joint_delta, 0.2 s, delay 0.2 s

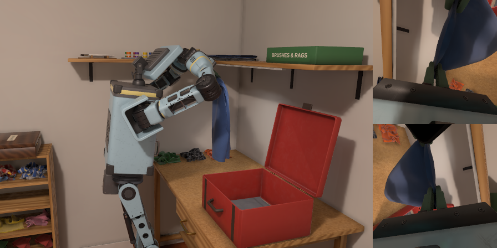R joints 123 28 -66 109 -107 93 -15, 441 -55 650, 79 25 -56, 59 -4 81, 8. L joints 122 26 -66 105 69 -97 -20, 461 66 647, 81 -15 -57, -57 3 -82, 7. Torso joints 519. Base. Camera -227 -1761 767, 27 94 -21, 96 -27 2

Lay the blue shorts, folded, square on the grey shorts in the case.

R500501500502499500500498 L500500500501499500500501
